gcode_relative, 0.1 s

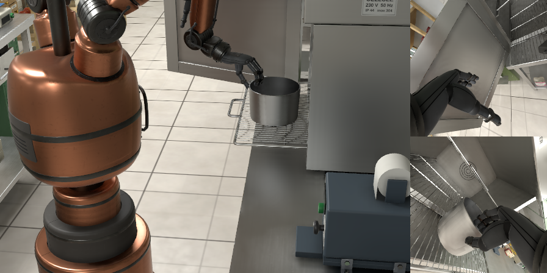R 413 -359 95, 16 -41 -90, 39 -81 44, 31, tips 12 17 105, 19 61 105, 3 60 105, -10 60 102. L 427 -49 207, 0 0 -100, -100 0 0, 81, tips 13 10 103, 18 -89 104, 3 -89 105, -11 -90 102. Camera -740 -1705 822, 52 72 -46, 80 -60 -2

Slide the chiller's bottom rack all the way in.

T1 G91 G1 X-9.1 Y15.6 Z4.1 A0.0 B0.0 C0.5 S30.0
